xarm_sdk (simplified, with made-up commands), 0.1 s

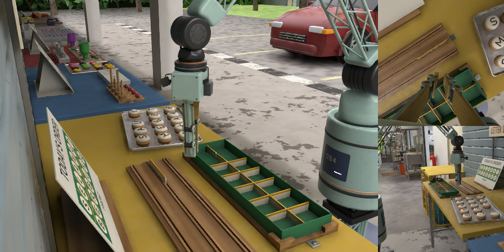R 782 26 83, 0 -1 -100, -64 -77 1, 20. Camera 1198 912 532, -39 -85 -36, -91 42 -1
arm.set_servo_cartesian([781.7, 25.6, 83.5, 179.5, -0.1, -40.0])
arm.set_gripper_position(97)

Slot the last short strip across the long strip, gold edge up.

arm.set_servo_cartesian([801.0, 16.6, 83.5, 180.0, -0.3, -49.5])
